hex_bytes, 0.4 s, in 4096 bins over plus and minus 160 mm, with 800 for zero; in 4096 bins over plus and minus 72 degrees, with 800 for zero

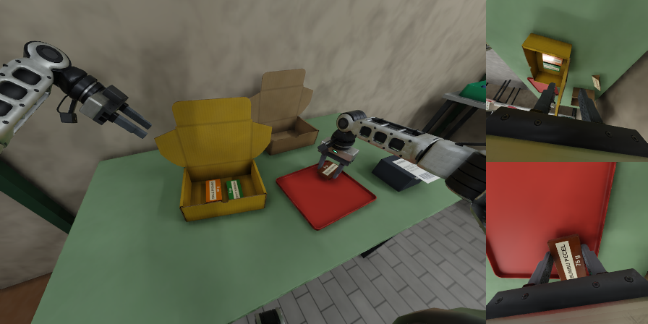R 332 442 453, 1 100 0, -63 1 78, 53. L -283 234 410, 61 79 9, -19 4 98, 44. Base. Head -12 41. Camera 1254, 0 66 75, 100 0 0

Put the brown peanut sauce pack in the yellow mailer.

ABB7285087F380472D8C780080080080080080098F800800800800800
